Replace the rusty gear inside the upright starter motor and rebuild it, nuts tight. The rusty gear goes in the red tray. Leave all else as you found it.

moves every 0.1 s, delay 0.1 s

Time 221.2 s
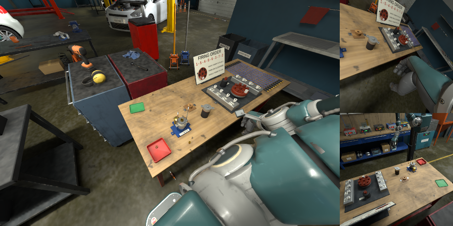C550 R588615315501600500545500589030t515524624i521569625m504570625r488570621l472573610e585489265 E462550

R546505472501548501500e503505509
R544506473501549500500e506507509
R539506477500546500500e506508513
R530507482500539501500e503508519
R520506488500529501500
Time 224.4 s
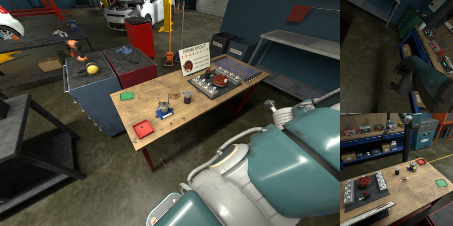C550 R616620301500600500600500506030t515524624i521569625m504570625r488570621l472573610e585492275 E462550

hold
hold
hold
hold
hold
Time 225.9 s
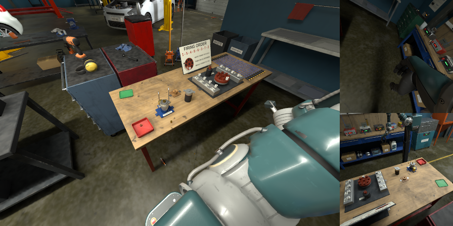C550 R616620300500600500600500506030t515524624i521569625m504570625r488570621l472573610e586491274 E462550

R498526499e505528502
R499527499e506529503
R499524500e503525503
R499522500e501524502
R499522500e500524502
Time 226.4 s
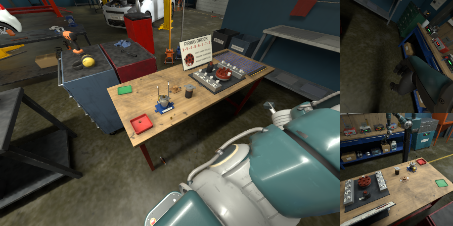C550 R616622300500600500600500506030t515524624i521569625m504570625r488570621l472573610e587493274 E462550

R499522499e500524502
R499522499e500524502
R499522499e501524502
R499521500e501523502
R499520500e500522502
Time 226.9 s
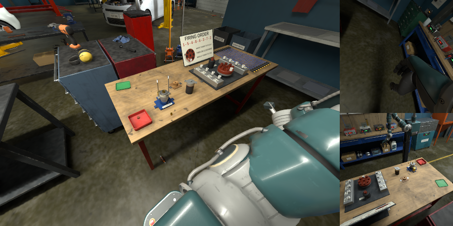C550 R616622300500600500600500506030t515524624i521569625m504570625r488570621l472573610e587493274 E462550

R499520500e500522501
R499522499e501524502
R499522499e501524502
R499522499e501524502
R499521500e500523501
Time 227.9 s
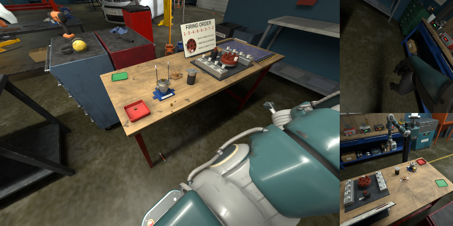C550 R616622300500600500600500506030t515524624i521569625m504570625r488570621l472573610e587494274 E462550

R499522500e500524502
R499521500e500523502
R499520499e500522501
R499522499e501524502
R499522500e500523502
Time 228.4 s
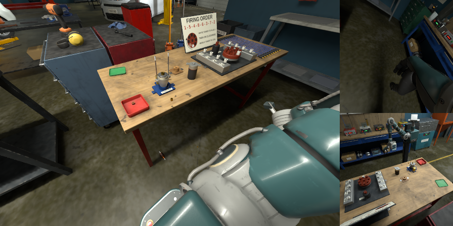C550 R616622300500600500600500506030t515524624i521569625m504570625r488570621l472573610e587494274 E462550

R499522500e500524502
R499521500e501523501
R499522499e502524501
R499522499e501524502
R500522500e500523502
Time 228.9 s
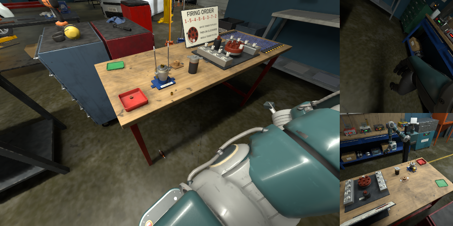C550 R616622300500600500600500506030t515524624i521569625m504570625r488570621l472573610e587493274 E462550

R499522500e500523502
R499522500e500524501
R499523499e501525501
R499523500e501525501
R499522500e501524502
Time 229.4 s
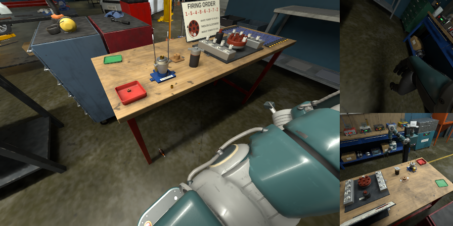C550 R616622300500600500600500506030t515524624i521569625m504570625r488570621l472573610e587492274 E462550

R499522500e501523502
R500520499e499522502
R499518499e497520500
R499513500e495516500
R499510500e497512501
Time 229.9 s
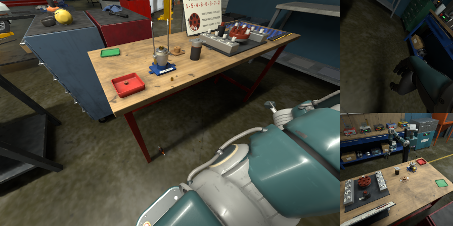C550 R616621300500600500600500506030t515524624i521569625m504570625r488570621l472573610e587492274 E462550

R500506500e500508502
hold
R499501500
hold
hold
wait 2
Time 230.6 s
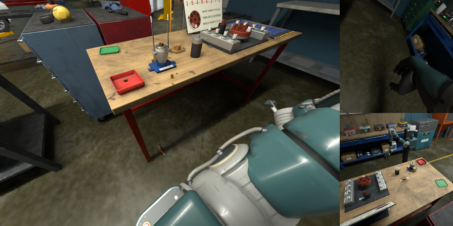C550 R616620300500600500600500506030t515524624i521569625m504570625r488570621l472573610e586492274 E462550

R499503499
R499506499e501508501
R500510500e500512501
R500513500e499515501
R499516500e500518502
R499520499e500521502
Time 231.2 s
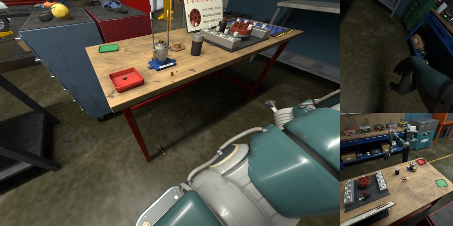C550 R617620300500600500600500506030t515524624i521569625m504570625r488570621l472573610e586492274 E462550

R499523500e501524502
R499525500e503527502
R499528500e506529503
R499526499e504527502
R500524499e502525502
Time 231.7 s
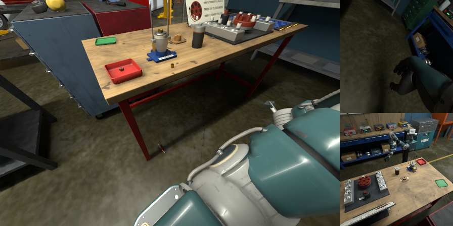C550 R616621300500600500600500506030t515524624i521569625m504570625r488570621l472573610e587493275 E462550

R500521499e500523501
R499521500e501523501
R499522500e501524501
R499523500e501524502
R499523499e501525502
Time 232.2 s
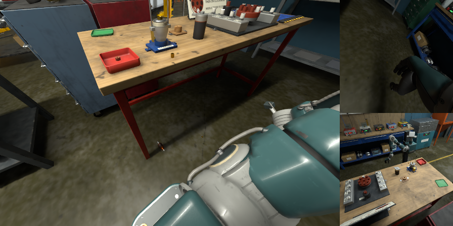C550 R616622300500600500600500506030t515524624i521569625m504570625r488570621l472573610e588495275 E462550

R500521500e501523501
R499521500e501523501
R500520500e500522501
R499521500e500522502
R500520500e500522501
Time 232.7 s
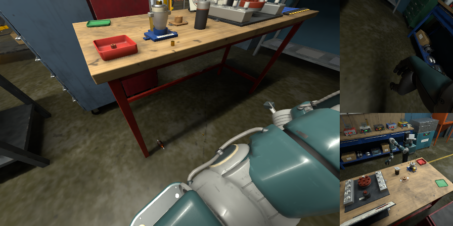C550 R616622300500600500600500506030t515524624i521569625m504570625r488570621l472573610e588494275 E462550

R499523500e502524502
R499523499e502524501
R499522499e501524502
R499521500e500522501
R500521500e500523501
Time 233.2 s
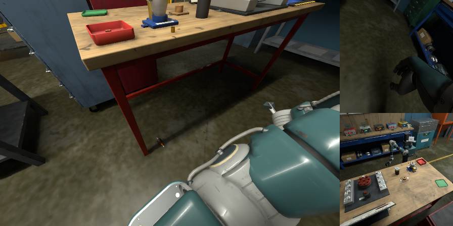C550 R616622300500600500600500506030t515524624i521569625m504570625r488570621l472573610e588494275 E462550

R500521500e500523501
R500522500e501524501
R499522500e501524502
R499522500e500523502
R499522499e500523501
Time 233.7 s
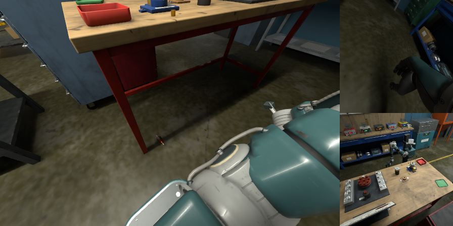C550 R617622300500600500600500506030t515524624i521569625m504570625r488570621l472573610e588494275 E462550

R499523499e501525501
R500522500e501524501
R500521500e501523501
R500521500e501523501
R499522499e501524502
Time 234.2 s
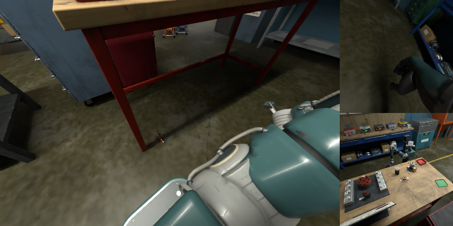C550 R617622300500600500600500506030t515524624i521569625m504570625r488570621l472573610e588494275 E462550

R499522500e501523502
R499521500e500523501
R500521500e500523501
R500521500e500523501
R500522500e501523501
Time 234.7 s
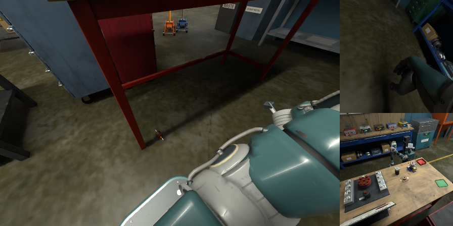C550 R616622300500600500600500506030t515524624i521569625m504570625r488570621l472573610e588494275 E462550

R500522500e501524501
R499522500e501524501
R499521500e500522501
R499519500e498521501
R500516499e495518500
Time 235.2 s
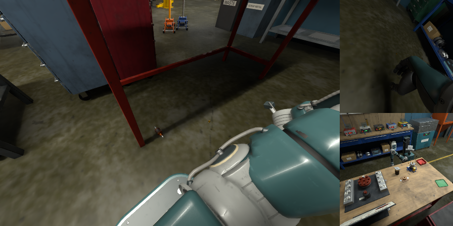C550 R616622300500600500600500506030t515524624i521569625m504570625r488570621l472573610e588494275 E462550

R500512499e496514500
R500508500e499510501
R500505500e502506501
hold
R499501500
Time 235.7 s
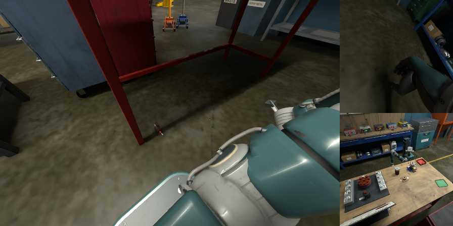C550 R617620300500600500600500506030t515524624i521569625m504570625r488570621l472573610e586492274 E462550

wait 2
R500500500
hold
R499501502500499500500
R496505506500496502500
R491511514500491504500
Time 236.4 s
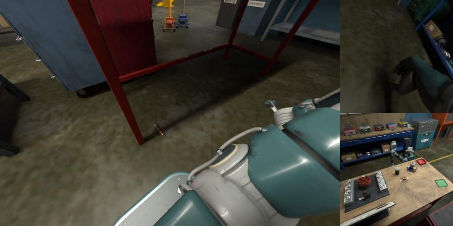C550 R616620301500600500600500507030t515524624i521569625m504570625r488570621l472573610e586492275 E462550

R485518523500485507500
R478524532500479509500
R470529539500473512500
R461532544501467513500e519529516
R451534547502461514500e519534519
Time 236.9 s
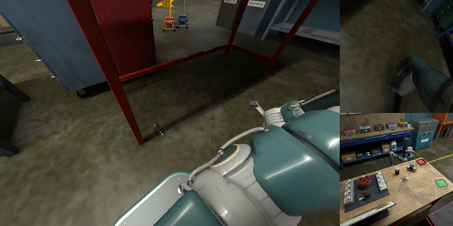C550 R605631315485599497591515540030t515524624i521569625m504570625r488570621l472573610e592500278 E462550

R440534548503456515500
R430533547504452515500
R422531544506448515500
R416528538508445514500
R412524532510443513500
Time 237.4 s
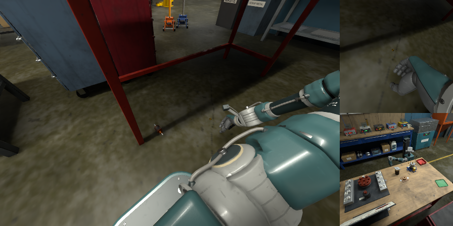C550 R572647337467593483528527592030t515524624i521569625m504570625r488570621l472573610e601519288 E462550

R411519525513442512500
R412516519515441510500
R415513515518441508500e489558531
R420512511519443506500
R425509509520445505500
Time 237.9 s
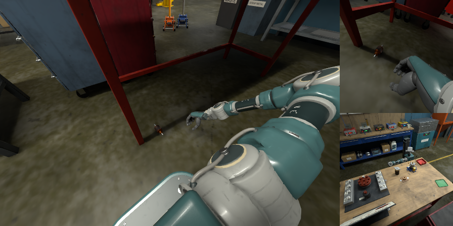C550 R529656347474593474433502574030t515524624i521569625m504570625r488570621l472573610e600546303 E462550

R432508507521449504500
R439508507521452503500e467541528
R446507508521456501500e464536526
R451505510520460500500
R458504509518465499500
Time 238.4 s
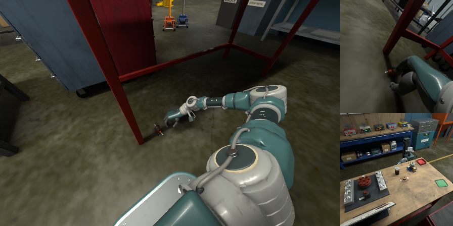C550 R498660352485599493401485495030t515524624i521569625m504570625r488570621l472573610e586570317 E462550

R463502510516469499500
R468500509515474498500e469519513
R473500508512478498500e473516510
R479500507510483498500e478513507
R485499506507487498500
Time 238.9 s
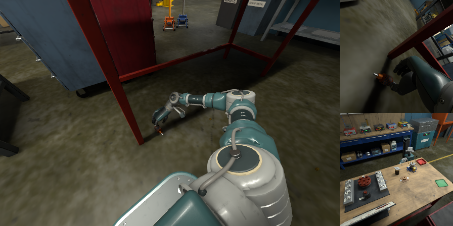C550 R481661357487599511416495447030t515524624i521569625m504570625r488570621l472573610e570580325 E462550

R490498504505492499500
hold
R499500500501499500500
hold
hold
R501506497t500494500i500506500m500506500r500506500l500506500
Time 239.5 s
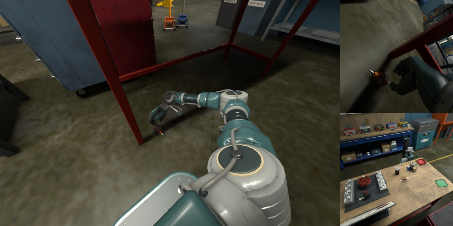C550 R478661359487598516421500438030t515524624i521569625m504570625r488570621l472573610e565582327 E462550

R502514494501499500500t500488500i500512500m500511500r500512500l500511500
R502519492t500483500i500516500m500516500r500516500l500516499
R502519494i500513500m500512500r500513500l501509500
R501519496500500499500l501504500
R501520499l501501500
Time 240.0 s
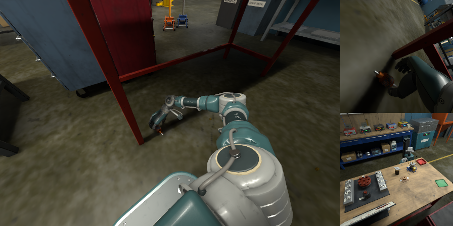C550 R479669356487598517422500437063t515508624i521586625m504586625r488587622l472588609e565585326 E462550

R500518500l500502499
R501516500
R500513500
R500511500l500501500
R499507499l500500501
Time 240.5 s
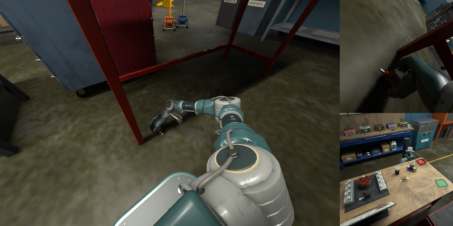C550 R479677356488598516422501438066t515506624i521588625m504587625r488588622l473590609e562589325 E462550

hold
Rl500499500
hold
hold
hold
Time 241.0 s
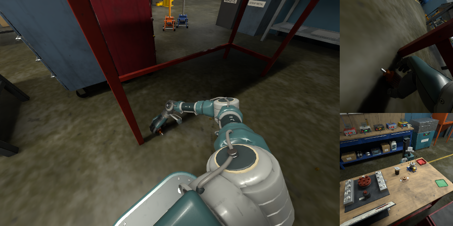C550 R479678356488598516422501438066t515506624i521588625m504587625r488588622l473586610e561591325 E462550

hold
R501498501l499504499
hold
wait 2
R500502499
R499504499500499501500
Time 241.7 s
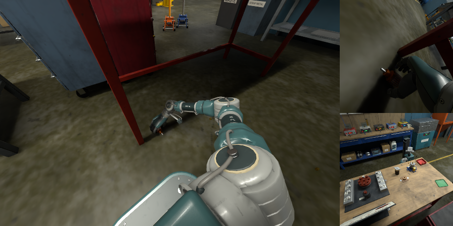C550 R479678356488598516422501438066t515506624i521588625m504587625r488588622l472590609e561590325 E462550

R499505498
R499504499
R500504499
R500505499
R500504499
